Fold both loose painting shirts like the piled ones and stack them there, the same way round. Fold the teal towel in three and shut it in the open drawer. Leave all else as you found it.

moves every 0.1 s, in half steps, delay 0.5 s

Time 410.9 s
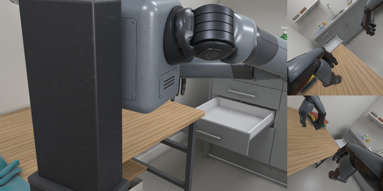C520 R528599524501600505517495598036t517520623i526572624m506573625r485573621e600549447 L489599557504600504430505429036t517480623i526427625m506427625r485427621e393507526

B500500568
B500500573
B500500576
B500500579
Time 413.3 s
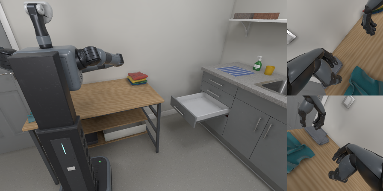C529 R339629551497600504446495584036t517520623i526572624m506573625r485573621e446579542 L288629549500600506497506400036t517480623i526427625m506427625r485427621e239537463

L504500502500502500500
L502500501
R500500500
hold
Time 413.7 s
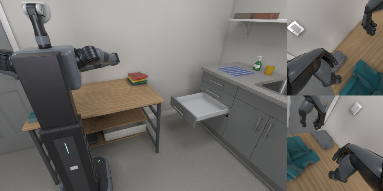C529 R330629548497600504438495578036t517520623i526572624m506573625r485573621e437579550 L279629542500600506506506400036t517480623i526427625m506427625r485427621e238537450

hold
hold
L500500500
Re501496498 Le499494506
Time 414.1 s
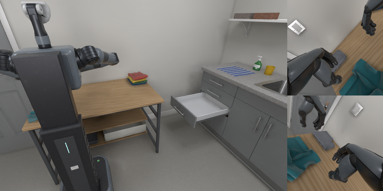C529 R329629548497600504437495578036t517520623i526572624m506573625r485573621e435579551 L279629541500600505507505400036t517480623i526427625m506427625r485427621e238537448

R500502500e499492497 L500502500e499490511
Re500488496 Le498488512
Re500488496 Le498488512
Re501486494 Le499484515
Re501484494 Le498484517
Re499480493 Le498482517
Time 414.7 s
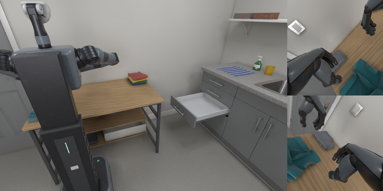C529 R329629548497600504437495578036t517520623i526572624m506573625r485573621e435579551 L279629541500600505507505400036t517480623i526427625m506427625r485427621e238536449

Re499478493 Le497482519
Re499478493 Le499482520
R499500502e499478493 Le499482520
Re499478493 Le500484518
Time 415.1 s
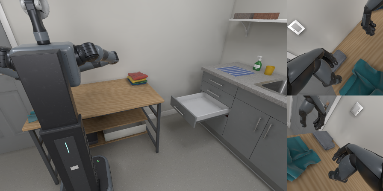C529 R329629547497600504437495578036t517520623i526572624m506573625r485573621e435576550 L279629541500600505506505400036t517480623i526427625m506427625r485427621e238533452

Re500478491 Le499486515
Re498478490 Le500486518
Re498476490 Le500484518
Re498474492 L501500498e500486516
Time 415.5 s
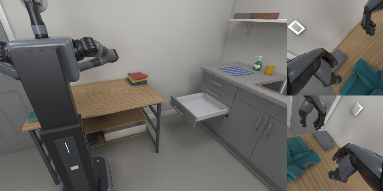C529 R329629548497600504437495578036t517520623i526572624m506573625r485573621e435571548 L279629541499600505506505400036t517480623i526427625m506427625r485427621e237529456

Re498474492 Le500486516
R502500501e498476492 L502500501e503486515
Re498476492 Le502488513
Re496478491 Le503490511
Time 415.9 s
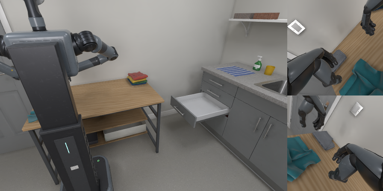C529 R329629548497600504437495578036t517520623i526572624m506573625r485573621e434567547 L279629541499600505506505400036t517480623i526427625m506427625r485427621e237526460

Re498482492 L500498500e502490508
R500498500e497486494 Le503492506
Re497488496 Le502494505
Re499490497 Le501494503
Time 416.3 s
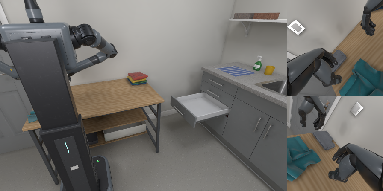C529 R329629547497600504437495578036t517520623i526572624m506573625r485573621e433561545 L279629541499600505506505400036t517480623i526427625m506427625r485427621e237523464

hold
hold
hold
hold
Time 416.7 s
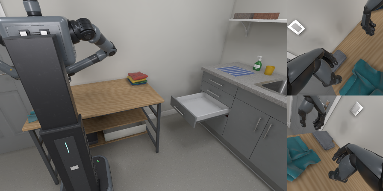C529 R329629548497600504437495578036t517520623i526572624m506573625r485573621e433557543 L279629541499600505506505400036t517480623i526427625m506427625r485427621e238521466

R496508482 L500506479
R493520462 L498514456500498500500
R489528449500502500500 L496522439
R488532442e477532479 L496526430e495508463
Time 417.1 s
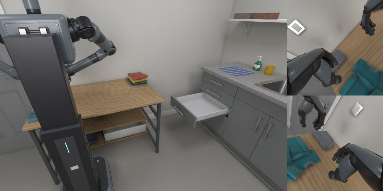C529 R329629548497600504437495578036t517520623i526572624m506573625r485573621e432556543 L279629541499600505506505400036t517480623i526427625m506427625r485427621e238521466

R487536434502502501500e473534474 L497530421501498498500e495508463
R487540432502504501500e473538470 L498532419
R487542427 L497534417
R487542427500502500500 L498534415
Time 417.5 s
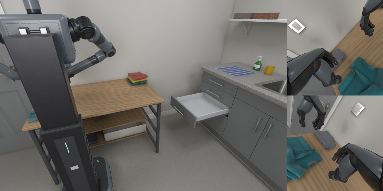C529 R329632543497600504438495578036t517520623i526573624m506573625r485573621e431558541 L279631535499600505507505400036t517480623i526427625m506427625r485427621e238521463

R487540427500504500500 L496534414498498499500
R487538430e471534462 L497532417e501510473
R487536434500502500500e470528466 L498530422e501510480
R489536440e473526465 L496528430500498500500e501510480
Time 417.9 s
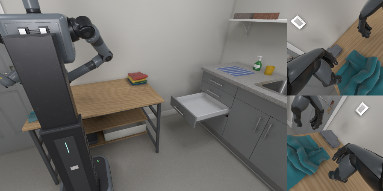C529 R326640528497600505440494579036t517520623i526573624m506573625r485573621e426566536 L278638518500600506508506400036t517480623i526427625m506427625r485427621e237524455

R491530448500502500500e478522465 L496524439e502510483
R493524458 L499520450
R494514477 L500512470
R499504493
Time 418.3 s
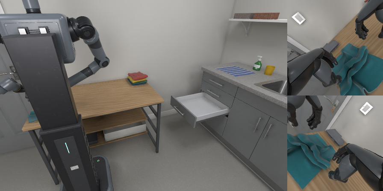C529 R323649512497600505441494581036t517520623i526573624m506573625r485573621e420575527 L278645499500600505509505401036t517480623i526427625m506427625r485427621e237526447

hold
hold
hold
hold
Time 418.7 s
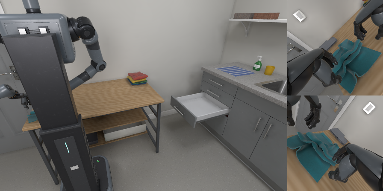C529 R321655502497600505442494581036t517520623i526573624m506573625r485573621e415580519 L278650487500600506509506401036t517480623i526427625m506427625r485427621e237529444

R496512495t500502500m500499500r500497500 L498512495t500497500i500501500m500501500r500503500
R490524493t501511498i500495499m500497499 L495528493t501490498i500504499m500503499
R489532492t500503500i500499500m500499500r500498500 L495540493t500497500i500501500m500501500r500502500
R489536494t501510498i500494499m500497499 L493544492t500492499i500504500m500502500
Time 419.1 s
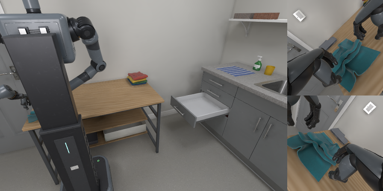C529 R321655502497600505442494581036t517520623i526573624m506573625r485573621e414580519 L278651487500600505509505401036t517480623i526427625m506427625r485427621e237529443

R489542492t500496501i500501501m500499501 L494550490t499504501i500500501m500500501
R492544494e477506483 L496552491e512542516
R494546494e478504486 L498554495t500505501e515544519
R496546500 L499554497
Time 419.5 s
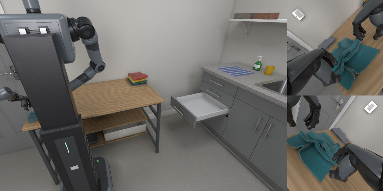C529 R320659501497600505442495581028t517526623i526570624m506571624r485571621e413581517 L277655485500600505509505401028t517474623i526430624m506429624r485429621e238531444

R499544502 L499552497
R500540500 L500546500
R501534498 L500540500
R502528501 L500532500
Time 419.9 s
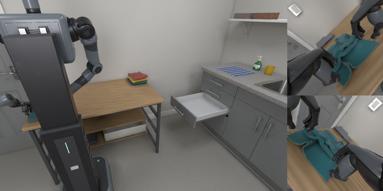C529 R318668499497600505442495581030t517524623i526570625m506570625r485571621e409583513 L276666484500600505509505401030t516476623i526430625m506429625r485429621e240540446

R500516500 L500518500
L500506500
hold
Rm500501499 Lm500501500
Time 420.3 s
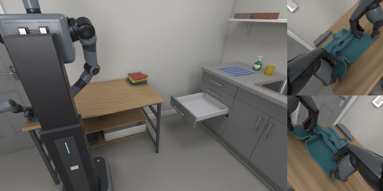C529 R317678499497600504442495581031t517523623i526571625m506570625r485571621e405584509 L276677484500600506509505401031t517477624i526430625m506429625r485429621e244549449

R503510504t502501501i500496500m500496500r500497500 Lt500497500i500504500m500504500r500502500
Rt501503501i499494500m500495500r500495500 Lt500494500i499506500m500506500r500505500
Ri499494500m500495500r500495500 Li499506500m500506500
Rt501504501i499494500m500494500r500495500 Lt501494500i499507500m500506500r500505500
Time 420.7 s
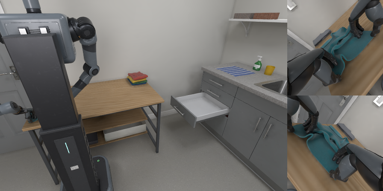C529 R317679499497600504442495581030t516524623i526571625m506570625r485571621e403584507 L276679483499600506509506401031t516477624i526430625m506429625r485429621e246552449

Rt501499500i499494500m500495500r500495500 Lt501494500i499507500m500506500r500505500
Ri499493500m500495500r500495500 Lt501494500i499507500m500506500r500505500
Ri499493500m500494500r500495500 Lt500494499i499508499m500506499r500505500
Ri499493499m500495500r500495500 Lt500494500i499508499m500506500r500505500
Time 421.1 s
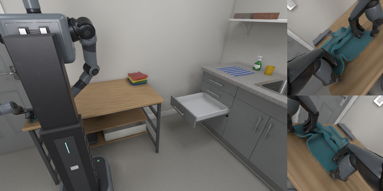C529 R317679498497600504442495581026t516525623i525568625m506567625r486568621e404584507 L276679483500600505509505401028t516477624i525433625m506432625r485432621e246552449

Ri499492499m500494499r500495500 Lt500495500i499508499m500505500r500505500
Ri499493499m500494499r500495500 Lt500496500i499507499m500505500r500505500
Ri499494499m500495500r500494500 Lt500494500i500504499m500505500r500505500
Rm500496500r501494500 Lt500493500i500501499m500506500r500505500
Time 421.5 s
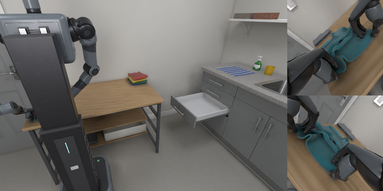C529 R317679498497600504442495581019t515525623i525559625m506560625r486561621e404584507 L276679484500600506509506401013t517470624i525441626m506440625r486439621e246552449

Ri500497499m500496500r501494500 Lt500496499i500502499m500501499r500505500
Rt502509499i500497499m500499499 Lt502481493i499513496m500506497r500505500
Rt503525493i499489495m500495497 Lt505467484i498522491m500511494
Rt505539485i498481491m500491495 Lt507457476i498529486m500515493
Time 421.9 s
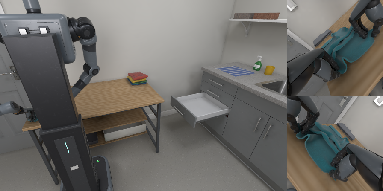C529 R317679499497600504442495581011t516524623i524551625m506553624r487555621e404584507 L276679484500600506509506401003t517466624i524447626m506446625r487445621e246552449

Rt506540481i498479488m500490494 Lm500514493
R503508504t506539481i498478488m500489494 Lt507461477
Rt506540480m500487494
R503506504
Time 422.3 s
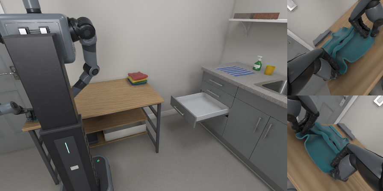C529 R317679498497600504442495581005t516527623i523547624m506549624r487548621e404584507 L276679484499600506509506401000t516463624i524448626m506447625r487451621e246552449

Rt506541480 Lm500515493
Rm500487493
R503506504
hold
R503504504
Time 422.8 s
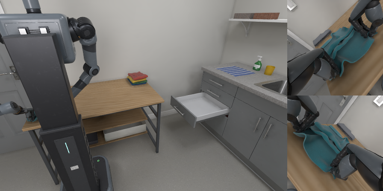C529 R317679498497600504442495581000t516531623i523546623m506548624r487548621e404584507 L276679484500600506509506401000t515459623i523456623m506447625r487452621e246552449

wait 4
Rt506541479
hold
hold
R503494506 L497494501
R507482508 L496482503
R509470509i498478487e518492526 L493470505e486472501
R510462510e521490529 L494462503e484466500
R510460510e522490527 L494460503
R510462510e522490523 L494462503
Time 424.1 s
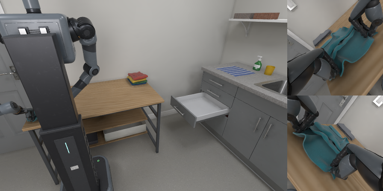C529 R317679499497600504442495581000t516532623i523546623m506548624r487548621e404584507 L276679484499600506509506401000t514459623i523456623m506447625r487452621e246552449

R509468509e517492518 L495466502
R507474508 L496474503
R503484504 L498486504
hold
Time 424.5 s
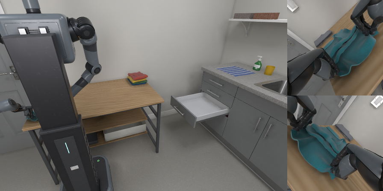C529 R319673501497600504442495581000t516533623i523547624m506549625r487548621e408583512 L275673484500600505509505401000t513459623i523456622m506447625r487452621e243547449

hold
hold
hold
hold
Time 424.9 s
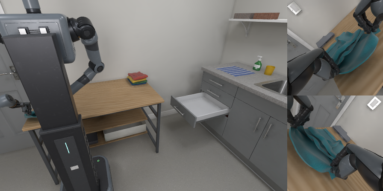C529 R321666503497600504442495581000t516533623i523547624m506549625r487548621e412582516 L274666485500600505509505401000t513459623i523456622m506447625r487452621e240540447

R500502500
hold
R503502499
hold
hold
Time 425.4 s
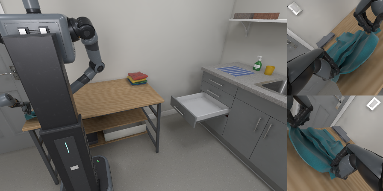C529 R321665503497600505442495581000t516533623i523547624m506549625r487548621e412581516 L273665485500600505509505401000t513459623i523456622m506447625r487452621e240540447

hold
hold
R502482508 L501482507
R507462517 L499464515
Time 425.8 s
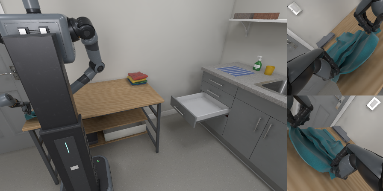C529 R321665503497600505442495581000t516533623i523547624m506549625r487548621e412581516 L273665485500600505509505401000t513459623i523457622m506447625r487452621e240540447

R508454523 L499452520
R511450526e520482531 L499448522
R512446529e521478534 L500446525
R511442531e524478531 L501444528
R510440532e525476529 L502440530
R510438537e524474531 L502436535
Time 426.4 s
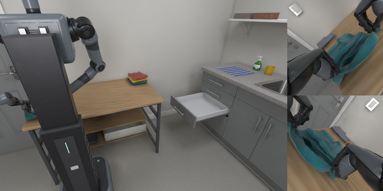C529 R321663504497600504442495581000t516533623i523547624m506549625r487548621e414580518 L273663486500600505509505401000t513459623i523457622m506447625r487452621e239537446

R511436540e523472533 L504434539
R511434544e523470533 L505434541
R510432549e526466532 L504432548
R510432553e526464532 L506432553
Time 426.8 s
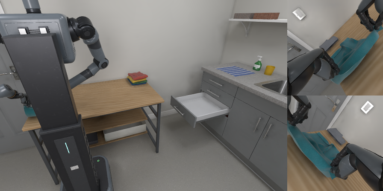C529 R324650511497600505442494581000t516533623i523547624m506549625r487548621e419576525 L273650492500600505509505401000t513459623i523457622m506447625r487452621e237527444

R510432558e526460532 L507432556
R512432558498500499500e527458530 L507432558
R514430559e527454530 L509432559
R515430560e529454527 L511432560
